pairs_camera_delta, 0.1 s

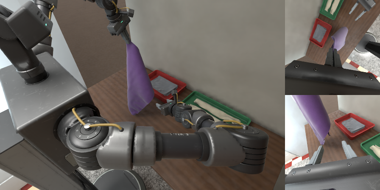R 121 48 882, -31 -17 93, 91 -34 25, 60. L -75 -280 778, 36 55 76, -49 80 -35, 2. Base. Camera 1755, -9 -72 -68

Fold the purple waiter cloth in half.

R: position x=-3 y=+2 z=-1 rotation rx=+0.9 ry=-0.8 rz=-0.4 | L: position x=-5 y=+2 z=-1 rotation rx=-3.9 ry=-6.4 rz=-6.5 grip=-2 | base forward=+0 left=+0 turn_left=+0.0
